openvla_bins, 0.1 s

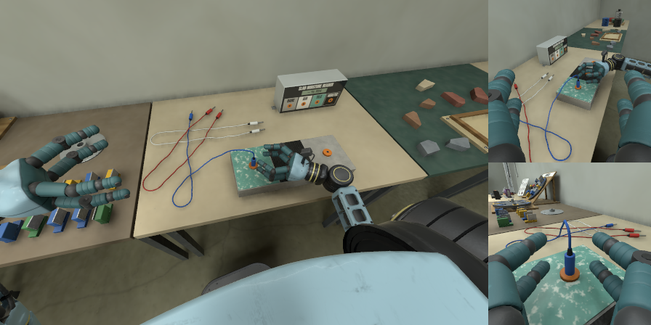R 64 -13 563, -94 -28 21, 35 -77 54, 47, tips 19 -32 131, 19 32 131, -19 32 131, -19 -32 131. L -242 -2 308, 78 -40 48, 61 67 -43, 112, tips 19 66 131, 19 -66 131, -19 -66 131, -19 66 131. Base. Camera 561, 0 -58 -81

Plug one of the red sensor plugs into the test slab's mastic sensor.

125 118 120 130 133 115 106 128 128 128 128 128 128 128 128 128 128 128 128 128 128 128 128 128 128 255 128 128 128 128 128 128 128 128 128 128 128 128 128 128 128
